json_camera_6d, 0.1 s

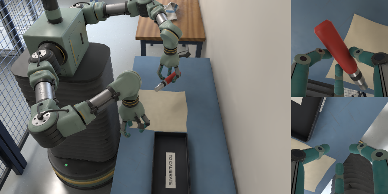R -48 125 965, 3 72 69, -99 -5 9, 43, tips 0 -30 146, 26 15 146, -26 15 146. L 114 -96 1213, 2 71 70, 73 47 -50, 34, tips 0 29 148, 19 -13 145, -19 -12 145. Base. Camera 1661, -2 -72 -69
{"right": {"position": [-0.048, 0.125, 0.965], "rotation": [-0.105, 0.690, -0.716, -0.994, -0.055, 0.093], "gripper": 0.043, "thumb": [0.000, -0.030, 0.146], "index": [0.026, 0.015, 0.146], "middle": [-0.026, 0.015, 0.146]}, "left": {"position": [0.114, -0.096, 1.213], "rotation": [0.688, -0.518, 0.509, 0.726, 0.471, -0.501], "gripper": 0.034, "thumb": [0.000, 0.029, 0.148], "index": [0.019, -0.013, 0.145], "middle": [-0.019, -0.012, 0.145]}, "base": [0.000, 0.000, 0.000]}

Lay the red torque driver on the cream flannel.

{"right": {"position": [-0.048, 0.125, 0.965], "rotation": [-0.105, 0.690, -0.716, -0.994, -0.055, 0.093], "gripper": 0.044, "thumb": [0.000, -0.030, 0.146], "index": [0.026, 0.015, 0.147], "middle": [-0.026, 0.015, 0.147]}, "left": {"position": [0.074, -0.061, 1.180], "rotation": [0.333, -0.657, 0.677, 0.943, 0.218, -0.252], "gripper": 0.019, "thumb": [0.000, 0.010, 0.140], "index": [0.014, 0.000, 0.141], "middle": [-0.014, 0.001, 0.140]}, "base": [0.000, 0.000, 0.000]}
